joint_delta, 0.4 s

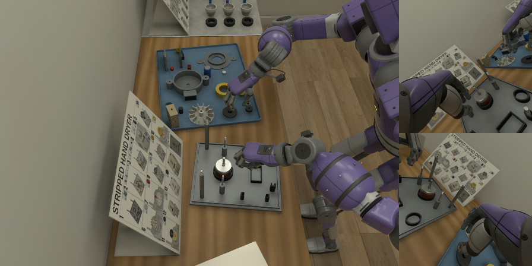R joints 83 39 -58 125 38 -89 52, 486 -69 112, 2 -1 -100, 96 29 2, 29, tips 15 25 124, 24 69 125, 6 69 125, -10 40 66. L joints 77 76 -57 134 41 -50 49, 481 202 134, 25 -9 -97, -91 33 -26, 12, tips 15 -33 125, 23 -60 126, 6 -61 125, -10 -40 66. Torso joints 393. Base. Camera 615 801 1027, 1 -63 -78, -100 0 -1

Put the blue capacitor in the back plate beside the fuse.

R480633580433563568462506t500497500i500503500m500504500r500500500 L500499499499499499500501t500501500i500501499m500500500r500500500 B500500500
